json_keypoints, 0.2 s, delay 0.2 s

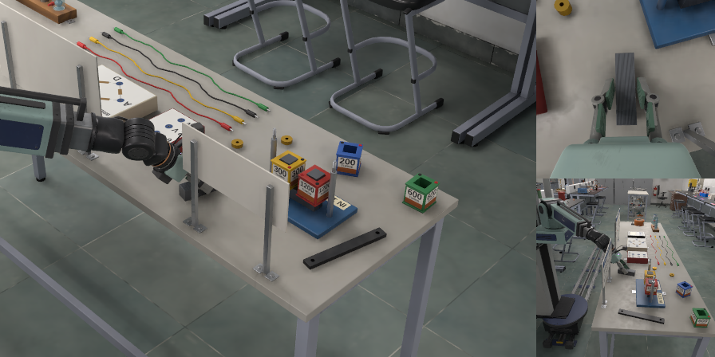R 588 -305 28, 65 -16 -74, -24 -97 0, 37. Base. Camera -550 -1511 1260, 60 53 -59, 68 -73 4
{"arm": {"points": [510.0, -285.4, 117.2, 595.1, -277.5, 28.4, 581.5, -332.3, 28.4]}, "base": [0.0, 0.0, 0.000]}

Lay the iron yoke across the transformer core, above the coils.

{"arm": {"points": [511.2, -285.3, 123.3, 591.8, -295.0, 34.4, 587.0, -314.4, 34.4]}}
